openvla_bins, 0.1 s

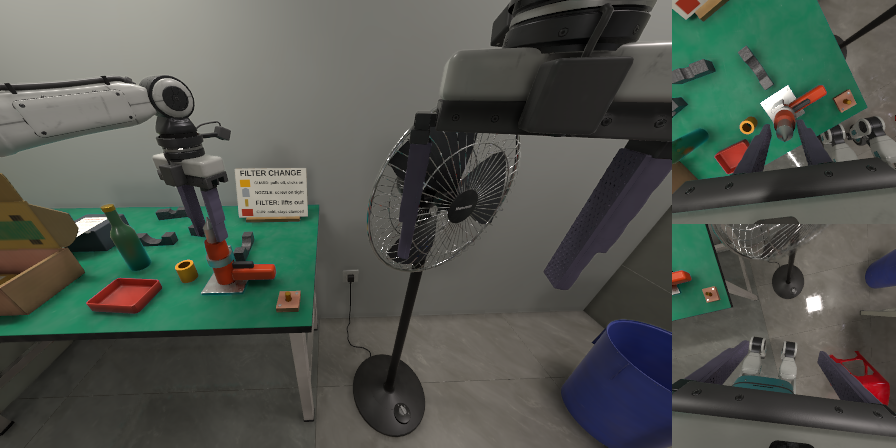R 142 33 226, 0 86 51, 95 16 -27, 128. L -276 18 496, 0 86 50, 93 19 -32, 48. Base. Camera 421, 0 -86 -51

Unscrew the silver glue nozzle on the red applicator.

128 128 128 128 128 128 255 128 128 128 128 127 127 17 128 128 128
